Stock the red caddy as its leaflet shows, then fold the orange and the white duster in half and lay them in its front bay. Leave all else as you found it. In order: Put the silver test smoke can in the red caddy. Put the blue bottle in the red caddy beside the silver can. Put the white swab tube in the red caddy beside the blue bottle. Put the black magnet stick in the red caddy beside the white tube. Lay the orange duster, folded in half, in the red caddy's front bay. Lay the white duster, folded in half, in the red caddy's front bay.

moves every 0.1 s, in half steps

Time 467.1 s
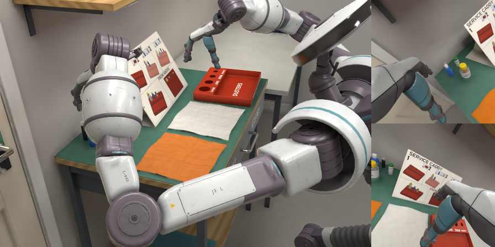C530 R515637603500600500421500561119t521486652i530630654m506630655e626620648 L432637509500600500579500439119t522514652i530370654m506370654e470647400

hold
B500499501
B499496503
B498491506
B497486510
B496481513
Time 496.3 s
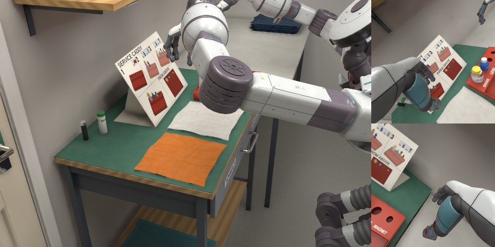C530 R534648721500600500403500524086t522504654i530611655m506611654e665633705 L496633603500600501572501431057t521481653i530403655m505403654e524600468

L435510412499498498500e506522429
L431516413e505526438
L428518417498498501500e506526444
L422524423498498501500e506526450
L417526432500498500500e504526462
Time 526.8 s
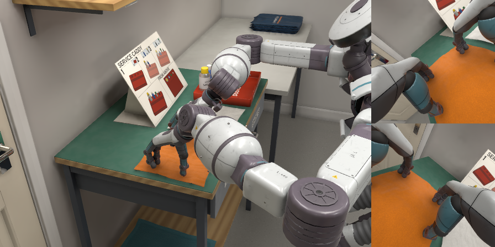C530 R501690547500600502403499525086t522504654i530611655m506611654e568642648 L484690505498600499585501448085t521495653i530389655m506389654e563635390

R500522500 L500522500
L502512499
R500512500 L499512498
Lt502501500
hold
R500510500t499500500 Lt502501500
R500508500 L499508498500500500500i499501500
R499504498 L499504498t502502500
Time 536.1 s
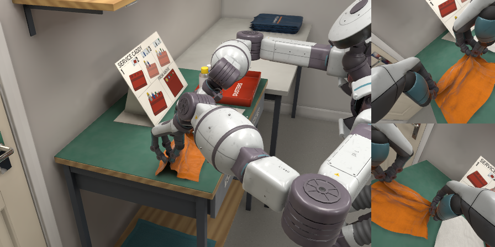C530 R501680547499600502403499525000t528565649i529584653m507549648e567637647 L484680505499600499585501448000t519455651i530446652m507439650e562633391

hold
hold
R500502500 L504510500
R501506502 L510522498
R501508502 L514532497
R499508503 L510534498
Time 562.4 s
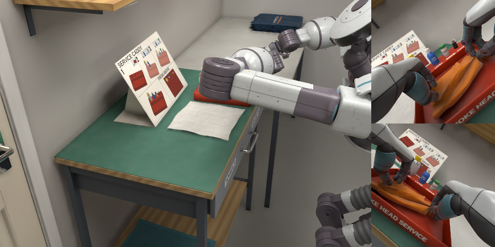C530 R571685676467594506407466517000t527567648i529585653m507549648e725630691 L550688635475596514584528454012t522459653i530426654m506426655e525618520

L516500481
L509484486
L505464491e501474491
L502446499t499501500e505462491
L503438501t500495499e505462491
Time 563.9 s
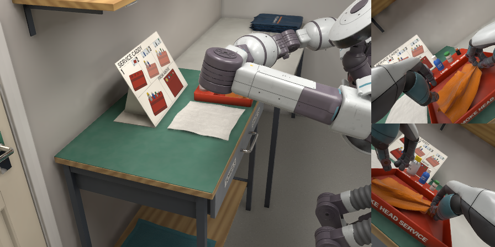C530 R571685676466594506408466517000t527567648i529585653m507549648e726631691 L553673632479597511585524454021t521463654i530421655m506421655e525610517

L513514510491494482500
L514516509490494480500i500497500
L514516507490494480500e502512516
L512514508490494480500
L513516510491494482500
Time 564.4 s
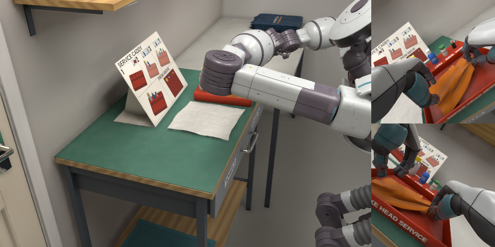C530 R571685676466594506408466517000t527567648i529585653m507549648e725631691 L558678634497600501590503458033t521469654i530415655m506415655e526613521

L511530506494496485500
L506540504496498491500
L501546502498498494500
L500544500e497522503
L500532500e498512501
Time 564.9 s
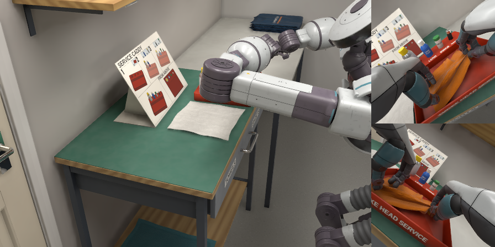C530 R571685676466594506408466517000t527567648i529585653m507549648e726631691 L559688635504600498591496459033t521469654i530415655m506415655e526621524

L502520499
L500510500
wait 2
Lt501501499
Li500499500
Lm500499500
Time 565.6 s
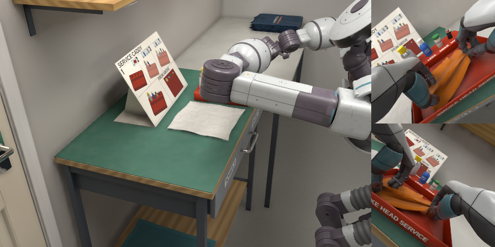C530 R571685676466594506408466517000t527567648i529585653m507549648e726631691 L559689635503600499591497459033t521469653i530415655m506415654e525622524

hold
Lt500499500i500501500m500501500
Lt500496500i500504500m500504500
L502506499
Li500504500m500505500
Lt500497500i500505500m500505500
Li500505500m500504500
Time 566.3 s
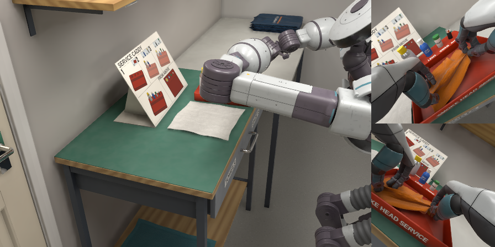C530 R571685676466594506408466517000t527567648i529585653m507549648e725631691 L559689635503600499591497460026t522466653i530417655m506421654e525622524

Lt500497500i500506499m500505500
Lt500497500i500507499m500505500
Lm500505500
Lt500497500m500505500
Lt499497500i500507499m500505500
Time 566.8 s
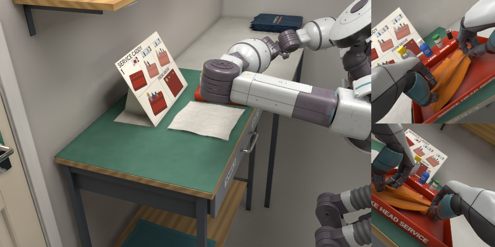C530 R571685676466594506408466517000t527567648i529585653m507549648e726631691 L559689635503600499591497460017t522462653i530421655m506428654e525622524

Lm500505500
Lt500497500i500506500m500501500
Lt500496500i500504500
Lt500496500i500505500
Lt500496500i500506500
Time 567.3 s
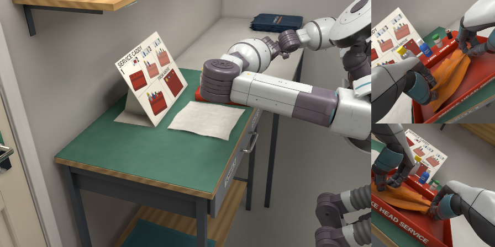C530 R571685676466594506408466517000t527567648i529585653m507549648e726631691 L559689635503600499591497459009t522458653i530427655m506429655e526621524

Lt500495500i500506500
Lt500495500i499508499
Lt499495500i499504499
Lt499495500
Lt500494500
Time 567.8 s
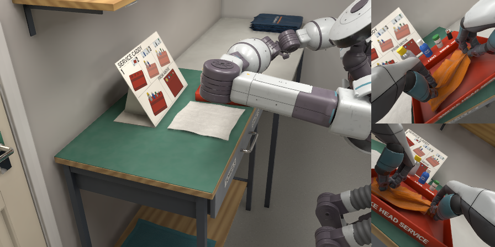C530 R571685676466594506408466517000t527567648i529585653m507549648e726631691 L559689635503600499591497460003t522453654i530431656m506429655e526621524

Lt500494500
Lt500491497i500509497m500504498
Lt502477491i499518493m501510496
Lt504465483i499527488m501514494
Lt505460480i499529487m501514494
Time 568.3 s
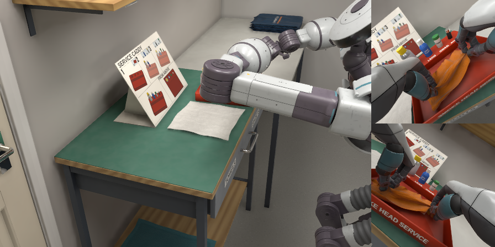C530 R571685676466594506408466517000t527567648i529585653m507549648e726631691 L559689635503600499591496459000t522451654i529433655m506432654e526622524

Lm501513494
hold
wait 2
R497496503499500496500 L497500499
R495490504499500492500 L496490500
R491486504497500488500 L492478501
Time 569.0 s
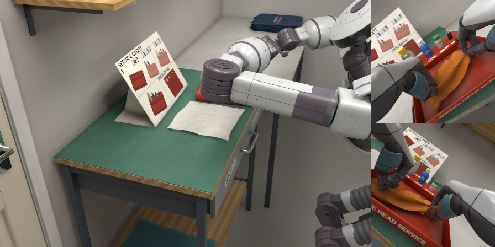C530 R570684676470595506406469517000t527567648i529585653m507549648e724631692 L559688635503600498591496459000t522451654i530433655m506433654e525621524

R492482501499500486500 L492468501
R493480503499500486500 L492466501
R492480501499498486500 L492466501e502474493
R493484503497498488500 L494470500e502476495
R494488500498500490500 L494476500
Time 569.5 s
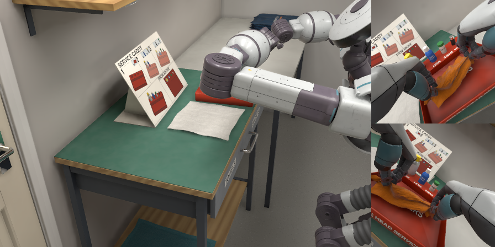C530 R569680677481598503403481517000t527567648i529585653m507549648e717632695 L557679635503600498591496459000t522451654i530433655m506433654e526616522

R496492501
R498498501499500498500
hold
hold
L500498500
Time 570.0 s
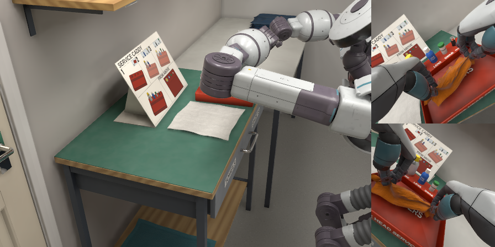C530 R568679677483598503403482517000t527567648i529585653m507549648e716632696 L557679635503600498591496459000t522451654i530433655m506433654e526616522

R500498500
R500488500 L500490500501500502500
R499472498 L499480498501502504500
R497450497499500498500 L499464498502504506500
R496432495500498496500 L499450496503504507500
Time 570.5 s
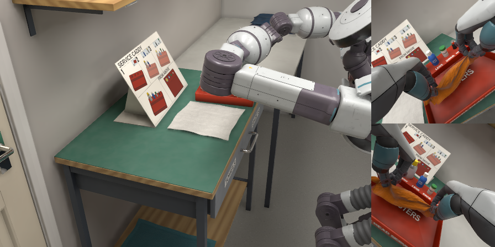C530 R568673676483598503403483517000t527567648i529585653m507549648e715632696 L556674635501600499591499458000t522451654i530433655m506433654e526614521

R494420496 L499440496504504509500e507458491
R493414494499498498500 L495438493504504509500e505460485
R490416480499498496500 L492438480506504509500e500462468
R482426460 L485446461505504507500
R472452434500500496500 L475466432502502506500
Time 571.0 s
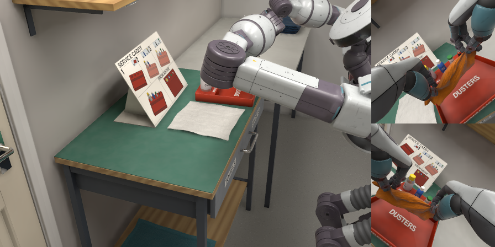C530 R566653672486599502402485515000t527567648i529585653m507549648e705632699 L554659631493600503589508455000t522451654i530433655m506433654e526604515

R465472413 L467482412501502504500e482492406
R462490399 L463492401501502504500e481496387
R461496395499500498500 L463496394e486502383
R463500394e385502513 L464500392501500502500e489512380
R463500394500500496500e378498507 L463500394501500502500e496512377
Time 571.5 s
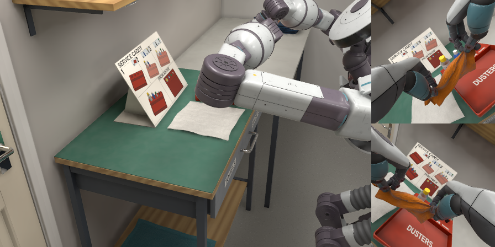C530 R556649647487599502402487516000t527567648i529585653m507549648e679634704 L545656606490599505588511454000t522451654i530433655m506433654e522604486

R463500394e373496501 L463502394e503516376
R462502393e369496494 L462502393498502501500e509518372
R462500393499500498500 L462502393501502502500e518522370
R463500394 L464500394e526520369
R463498394499500498500 L464500394501500502500e535518370
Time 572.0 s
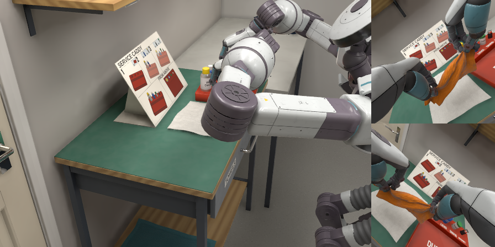C530 R546649619490599502402490516000t527567648i529585653m507549648e645632702 L535656578488599507587514453000t522451654i530433655m506433654e525609452

R463500394 L464500392e543524369
R463500394499500498500 L462500393e550528371
R463500394 L462500393501500502500e558534369
R463498394501500497500 L463500394e567530375
R463500394 L464502394501502502500e577530379
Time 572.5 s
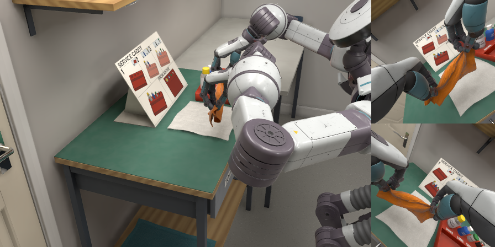C530 R535649588492600502402492516000t527567648i529585653m507549648e611629689 L524657548486599507587516453000t522451654i530433655m506433654e539616419

R461502395499498498500 L463504394501502502500
R461506397499498496500 L463508396501502504500
R462514403 L464516403501502504500
R461518408499500496500e421492426 L461524408501502504500
R462526414499500496500 L462532414502502506500
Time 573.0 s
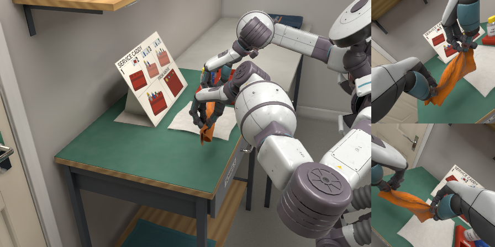C530 R525652563496600501401495515000t527567648i529585653m507549648e585626669 L514660522483598509585519451000t522451654i530433655m506433654e561627392

R462526420499498496500 L465534422502502506500
R463528429498498494500 L468536429504502505500
R467526438498498494500 L471534438504502505500
R475522454e470502458 L477526453
R486514469e483496472 L486516469501502502500
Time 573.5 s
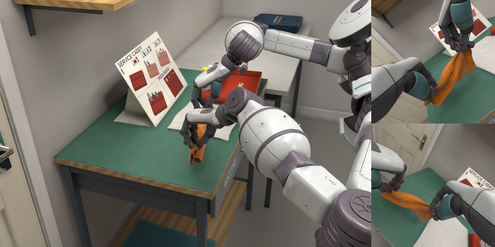C530 R517659546500600500401500514000t527567648i529585653m507549648e572628653 L506668506480597512584523450000t522451654i530433655m506433654e580633379

R494504485500500500500e490498487 L492506486
L499502496501500502500
L500500500
R499498503
hold
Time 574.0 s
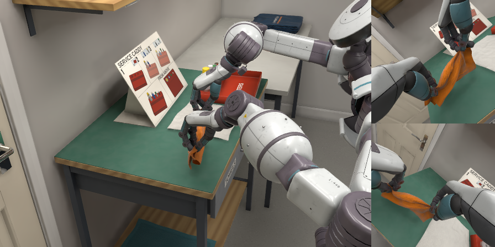C530 R517659545500600500401500514000t527567648i529585653m507549648e571628651 L506669505479597512583524450000t522451654i530433656m506433654e582634378

hold
hold
hold
R500500500
hold
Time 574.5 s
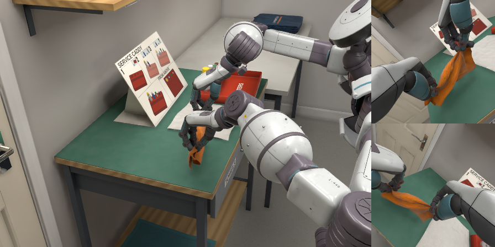C530 R517659545500600500401500514000t527567648i529585653m507549648e571628651 L506669505479597512583524450000t522451654i530433656m506433654e582634378

hold
hold
hold
hold
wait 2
R494502502 L492504501498500494500
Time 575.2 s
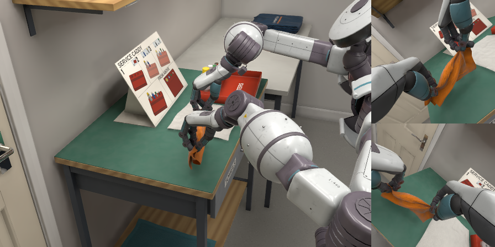C530 R517659545500600500401500514000t527567648i529585653m507549648e571628651 L506669505479597512583524450000t522451654i530433656m506433654e582634378

R488504503 L484506504494502491500
R482508503500498500500 L478508509490502487500
R478510504e500506500 L473510508489502483500e455484527
R479510506500498500500 L473510508488502481500
R479510506498498501500 L473510508488502481500
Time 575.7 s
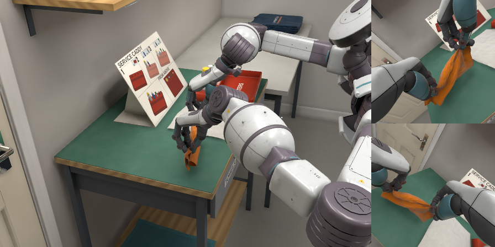C530 R512661546500600501401500513000t527567648i529585653m507549648e571629651 L501671507492600505585510447000t522451654i530433655m506433654e572631384

R478510504 L473510508489502483500
R478510504500498500500 L473512508489502483500
R482510503500498500500 L479512506489502483500
R487512501500498500500 L488514503490502485500
R501514497 L507514497494500490500
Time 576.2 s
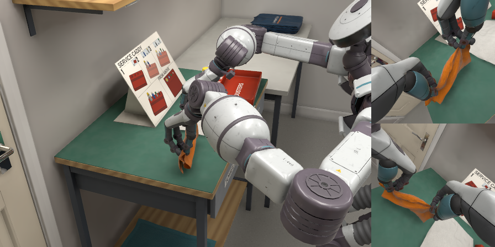C530 R507664547500600500401500511000t527567648i529585653m507549648e571632652 L496675508507600495584491446000t522451654i530433655m506433654e562629391

R512514493 L525516492496500495500
R520514490 L536516488
R520514490 L536516488499500498500
R519516493 L534516489499500498500
R517516493 L532518489
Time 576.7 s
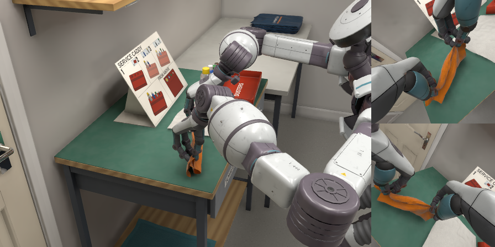C530 R511667545500600500401500511000t527567648i529585653m507549648e570634651 L503678505510599493583488446000t522451654i530433656m506433654e565631389

R513518495 L527520492
R510518494e500502500 L517522493
R505518496 L506526498501500502500
R501516497 L498526501501500504500
L498518501
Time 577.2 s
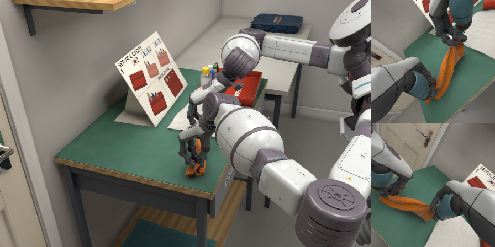C530 R514672544500600500401500511000t527567648i529585653m507549648e570636651 L508684504509599493583489446000t522451654i530433656m506433654e568633386

hold
R500500500
R500500500
hold
L500498500502500499500t504461481
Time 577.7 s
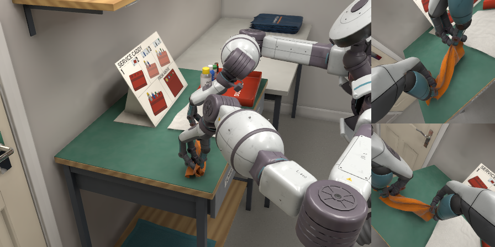C530 R514673543500600500401500511000t527567648i529585653m507549648e570636651 L507685504509599494583489446000t522451654i530433656m506433654e569633386

L500484500503500503500t503472488i499518492m500505497
L499470498506500509500t500496496i500499498m500494500
L496464500508500514500t499512499i500484501m499486501
L488466503511500517500t499515500i500485500m500487501
L477476503512500519500t499516501i500487500m500490501
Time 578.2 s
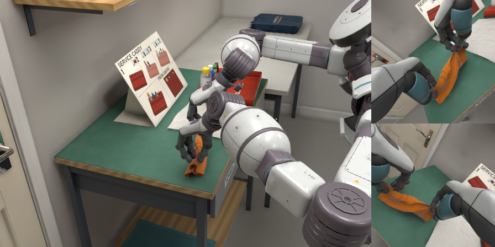C530 R514673543500600500401500511000t527568648i529585653m507549648e570636651 L506680504502600498584498446011t522455652i530424655m506424654e572633384

L470486505512498519500t500507501i500497499m500497500
L468490506514498520500t500501500
L468492506514498520500i500502500
L474494504512498519500
L480494504508500514500
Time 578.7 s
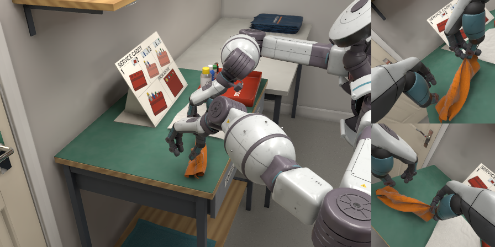C530 R514673543500600500401500511000t527568648i529585653m507549648e570636651 L497676506483598511583520448026t521465653i530419655m506418655e576635381

L490498502506500509500
hold
hold
hold
L491512499497500497500t500504500i500496500m500497500e491494504
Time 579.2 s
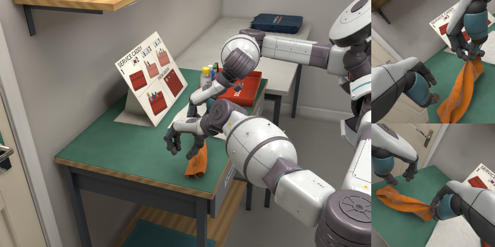C530 R514673544500600500401500511000t527568648i529585653m507549648e570636651 L496675507479597513582524449026t521465653i530419655m506418655e577635381

L484528498495500493500t500507500i500493500m500493500e486496508
L484540498495500493500t500510500i500490500m500490500e486500508
L488544498498500494500t500509500i500491500m500492500
L493540498m500495500
L497532499
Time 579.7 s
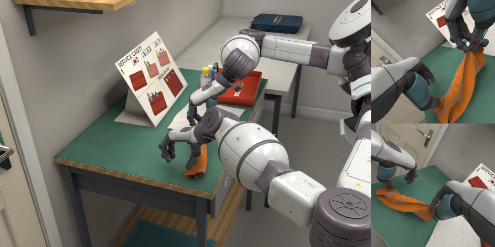C530 R513673544500600500401500511000t527568648i529585653m507549648e570636651 L493685506484598510583519448048t521476653i530407655m506407655e574635382

L500524500
L500518500
L500512500
hold
Lt501500500
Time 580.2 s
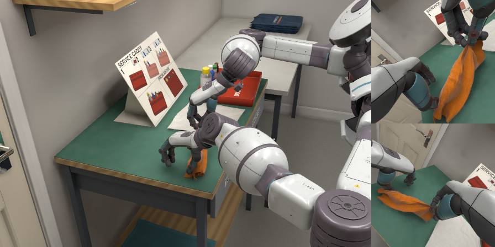C530 R514673543500600500401500511000t527568648i529585653m507549648e570636651 L493688506484598510583519448049t521477653i530407655m506407655e574636382

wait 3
L500504500t501501501
hold
hold
R493504503 L484506504
R487506505 L471506509t502502500
R481510505 L458506514
R479512506500502500500 L451508517t500496500
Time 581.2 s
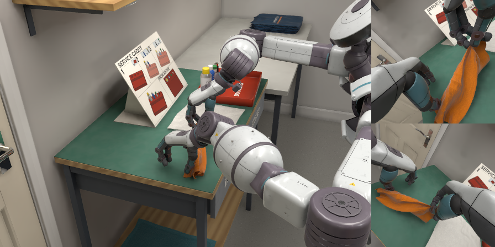C530 R512673544500600500401500511000t527568648i529585653m507549648e570637651 L489688508485598510583518448055t522483654i530407655m506407655e570636385

R477514507 L446508517t500494500
R477512507 L448508516t499491499e468498523
R480512508500502500500 L448508516t499490499e467494526
R480512508 L448506516t499489499
R479514506e501502502 L449506518
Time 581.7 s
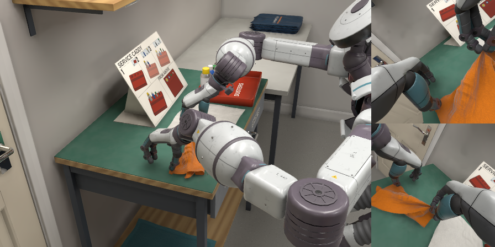C530 R507677546500600500401500513000t527568648i529585653m507549648e570639651 L477688512485598509583518448051t522479653i530407655m506407655e562635391

R477512507498502501500 L448506516t499493499
R479510506 L451500517t500501500
R481510507 L453500517
R480510508501502502500 L454500518t500503500
R480510508 L453500517t500503500
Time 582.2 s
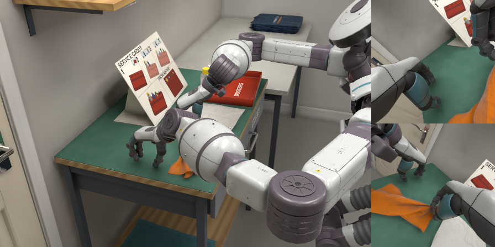C530 R502679548500600500401500514000t527568648i529585653m507549648e570640651 L465689516484598510583519448048t522475653i530407655m506407655e554635398

R481510505500502500500 L453500517
R481512505 L454500514
R481512507500502500500 L456500513e473494530
R483510507 L458496514
R489506504 L474480510
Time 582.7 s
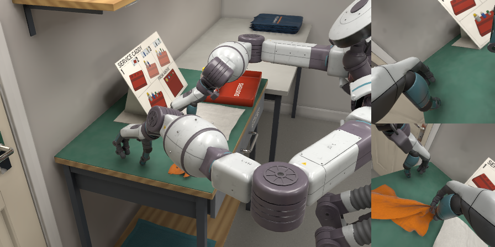C530 R496682550500600500401500515000t527568648i529585653m507549648e570642651 L452688520484598510583519448051t522478653i530407655m506407655e547635405

L493464503
L515450494497500499500
L533452487496498495500
L553466481495498493500e523478476
L566484476494498491500
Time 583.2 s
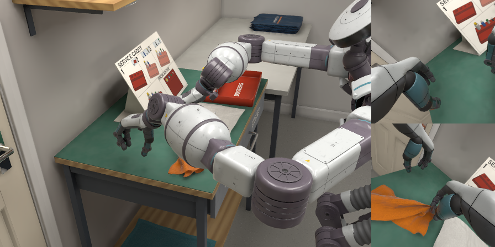C530 R496682550500600500401500515000t527568648i529585653m507549648e570642651 L457679518486599508584516448051t522478653i530407655m506407655e549631403

L573490473494498490500
R499500498 L575490472491498488500
L573488473491498488500
L570490476493498488500
L557494482494498490500e520490481
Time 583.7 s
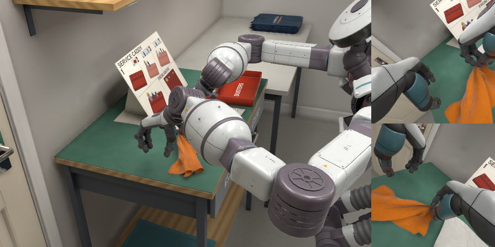C530 R496682550500600500401500515000t527568648i529585653m507549648e570642651 L476676511495600501586505449051t522478653i530407655m506407655e557630396

L542496486495498493500
L520496492
L507500497499500496500
hold
hold
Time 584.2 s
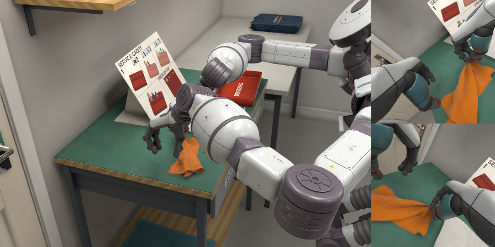C530 R495682550500600500401500516000t527568648i529585653m507549648e570642651 L482675509498600499587501450051t522478653i530407655m506407655e559629394

L501504502501502504500
L503510501506502509500
L507516502509502512500
R500500500 L509520501512504515500
L507522502510504515500
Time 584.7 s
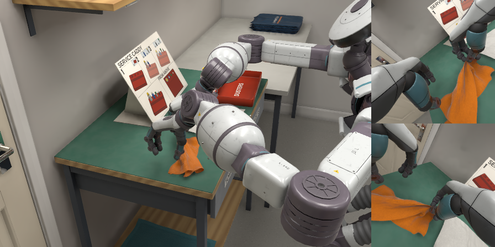C530 R496682550500600500401500515000t527568648i529585653m507549648e570642651 L483678510491599505585510448051t522478653i530407655m506407655e563631390

L507526502510504513500
L503530503508502510500
L503536501
L500532500
L500526500
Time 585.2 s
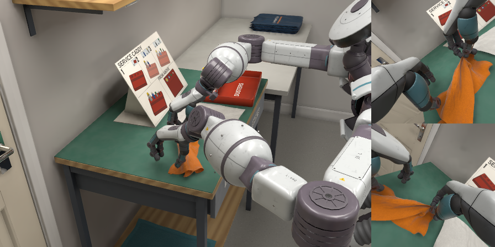C530 R496682550500600500401500515000t527568648i529585653m507549648e570642651 L483685510484598510583519448051t522478653i530407655m506407655e566635388

L500520500
L500516500
hold
hold
hold
